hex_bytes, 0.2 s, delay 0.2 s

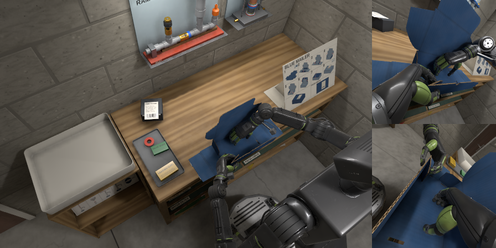R 305 1193 612, -1 100 1, -89 0 -46, 65, tips 16 6 124, 21 87 125, 4 85 125, -12 87 122, -28 89 109. L 254 1160 478, 79 44 43, 47 2 -88, 15, tips 15 -35 122, 20 -64 124, 4 -66 124, -13 -65 121, -27 -67 109. Base. Camera 1990, 0 86 51, 100 0 0

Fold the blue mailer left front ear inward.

8008008008008008005628008008008008008008008008008008008008008008008048017FD800800800FFF8037F080080080F80180080E80A8008118007FA80C800800800800
